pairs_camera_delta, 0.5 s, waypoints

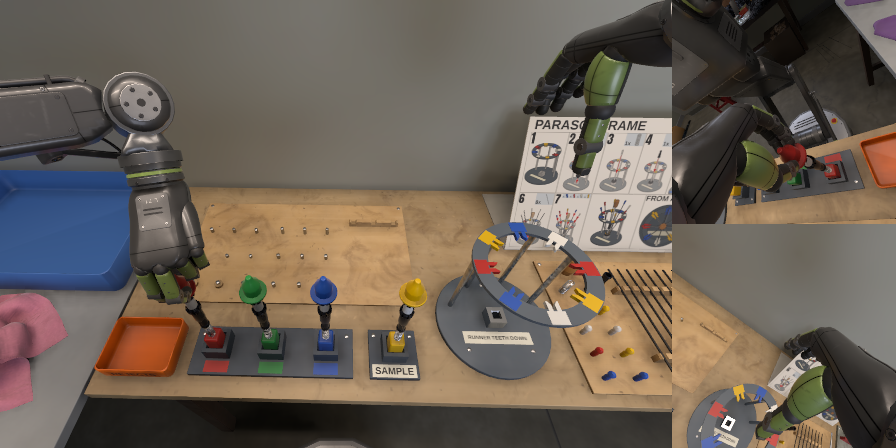R 252 -106 368, 0 66 75, 0 -75 66, 96, tips 15 -12 123, 21 106 124, 4 106 125, -13 107 122, -28 104 102. L -214 78 440, -1 67 75, -23 -73 65, 16, tips 17 -32 124, 25 -64 125, 6 -62 125, -10 -43 56, -22 -42 51. Base. Head 0 49. Camera 619, 0 -66 -75

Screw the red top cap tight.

R: position x=+0 y=+0 z=+0 | L: position x=-4 y=+1 z=-4 rotation rx=+0.2 ry=-14.5 rz=-16.5 grip=+10 thumb thumb_x=+0 thumb_y=+6 thumb_z=+0 index index_x=+1 index_y=-6 index_z=+0 middle middle_x=+0 middle_y=-5 middle_z=+1 ring ring_x=+0 ring_y=+0 ring_z=+0 little little_x=+0 little_y=+0 little_z=+0
